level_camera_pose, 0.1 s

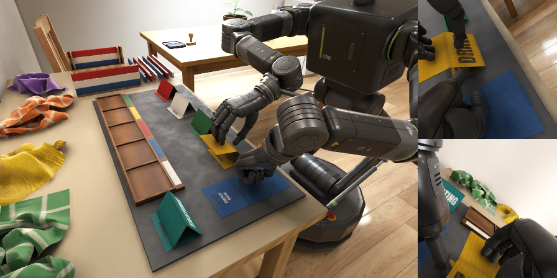R 59 359 502, -34 92 -18, -81 -39 -44, 33, tips 15 22 124, 21 71 125, 4 70 126, -12 72 122, -28 74 109. L 130 418 390, 13 98 -18, 57 -22 -79, 0, tips 26 -83 87, 27 -150 88, 5 -40 64, -10 -38 58, -21 -38 54. Base. Camera 1162, 1 58 81, 100 -2 0
R515590376466592482419461456033t500500500i500500500m500500500r500500500l500500500 L532604347513598482557478421000t500500500i500500500m500500500r500500500l500500500 B500500500

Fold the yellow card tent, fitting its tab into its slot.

R514593375478597488415475454032m500497498l500501500 L533606347515597479557474422000i499512515r500501501
